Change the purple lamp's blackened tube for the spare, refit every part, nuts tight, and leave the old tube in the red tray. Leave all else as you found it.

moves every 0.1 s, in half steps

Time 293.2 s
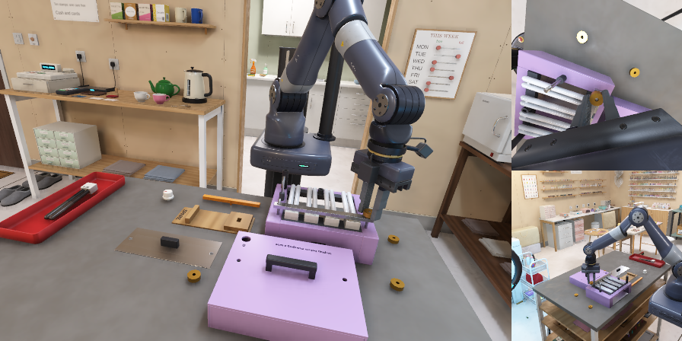C523 R567578383500600500546500411023e547469447

R499500502500620500500
R499500502500618500500
R499500502499620502500
R499500502499620502500
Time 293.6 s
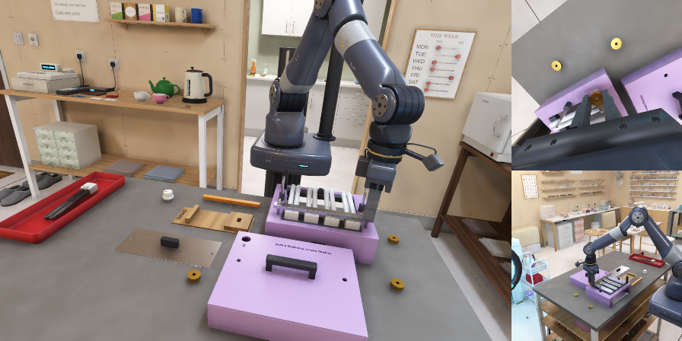C523 R567578383500600500461500408023e547469447

R499500502500620500500
R499500502498618499500
R499500502497620501500
R499500502499620502500
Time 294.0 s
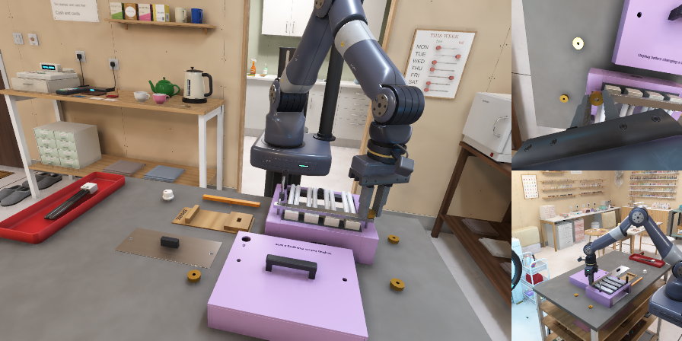C523 R567578382500600500404500473023e547469447

R499500502500620500500
R499500502500620500500
R499500502500620500500
R499500502499618502500
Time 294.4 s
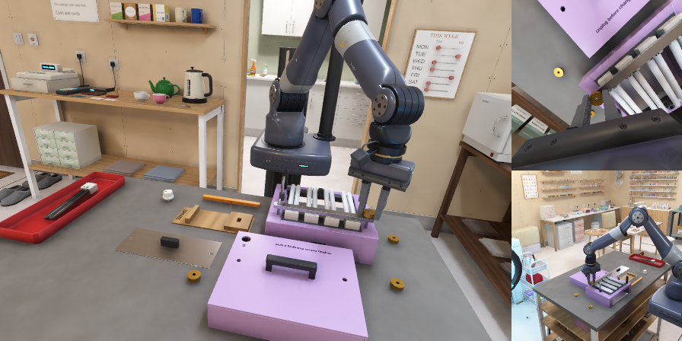C523 R567578382500600500425500566023e547469447

R499500502499618502500
R499500502499620502500
R499500502500620500500
R499500502500620500500
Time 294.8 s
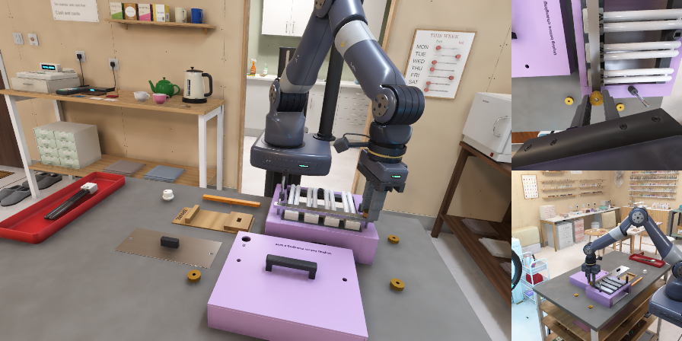C523 R567578383500600500504500600023e547469447

R499500502499620502500
R499500502499612502500
R499500502500568500500
R499500502498526499500
